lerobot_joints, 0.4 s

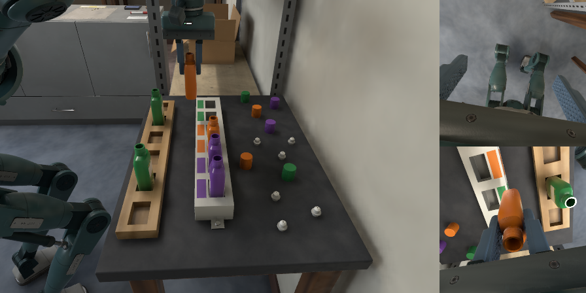R joints -21 123 24 92 -59 89 -34, 424 -430 179, 0 1 -100, -74 68 1, 28. L joints 151 25 -120 87 -38 97 -130, 398 124 319, 0 0 -100, 0 -100 0, 110. Torso joints 252. Base. Camera 16 -906 420, 59 54 -60, 69 -72 3
{"right_j1.pos": -20.8, "right_j2.pos": 122.7, "right_j3.pos": 23.6, "right_j4.pos": 91.5, "right_j5.pos": -59.3, "right_j6.pos": 88.7, "right_j7.pos": -33.7, "right_grip.pos": 25, "left_j1.pos": 150.8, "left_j2.pos": 24.9, "left_j3.pos": -119.6, "left_j4.pos": 86.7, "left_j5.pos": -37.6, "left_j6.pos": 97.0, "left_j7.pos": -129.7, "left_grip.pos": 100, "t1.pos": 252.5, "forward.pos": 0.0, "left.pos": 0.0, "turn_left.pos": 0.0}

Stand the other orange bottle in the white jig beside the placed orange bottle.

{"right_j1.pos": -22.3, "right_j2.pos": 116.7, "right_j3.pos": 19.0, "right_j4.pos": 84.9, "right_j5.pos": -65.0, "right_j6.pos": 87.0, "right_j7.pos": -43.7, "right_grip.pos": 20, "left_j1.pos": 150.8, "left_j2.pos": 24.9, "left_j3.pos": -119.6, "left_j4.pos": 86.7, "left_j5.pos": -37.6, "left_j6.pos": 97.0, "left_j7.pos": -129.7, "left_grip.pos": 100, "t1.pos": 252.5, "forward.pos": -0.1, "left.pos": 0.1, "turn_left.pos": 0.0}
